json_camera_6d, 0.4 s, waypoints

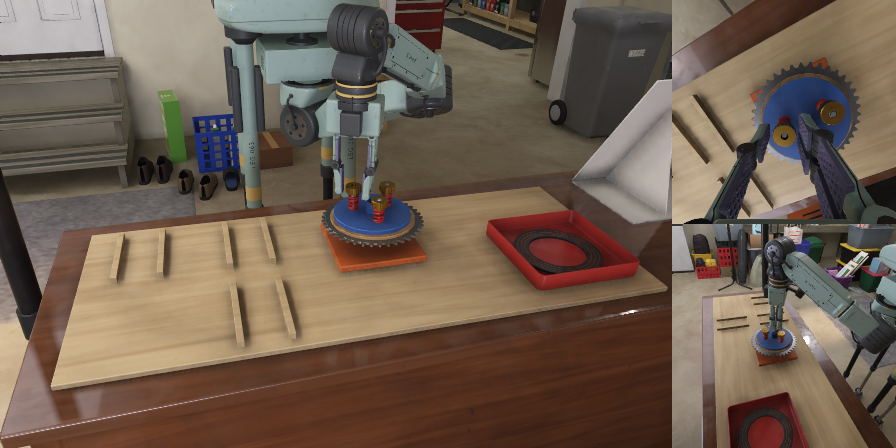R 29 -68 914, -1 87 50, 98 11 -18, 34. Base. Camera 520, 1 -87 -50
{"arm": {"position": [0.029, -0.068, 0.914], "rotation": [0.212, -0.484, 0.849, 0.977, 0.114, -0.179], "gripper": 0.034}, "base": [0.000, 0.000, 0.000]}

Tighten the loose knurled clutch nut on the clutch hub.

{"arm": {"position": [0.029, -0.068, 0.914], "rotation": [-0.420, -0.453, 0.786, 0.907, -0.201, 0.369], "gripper": 0.034}, "base": [0.000, 0.000, 0.000]}
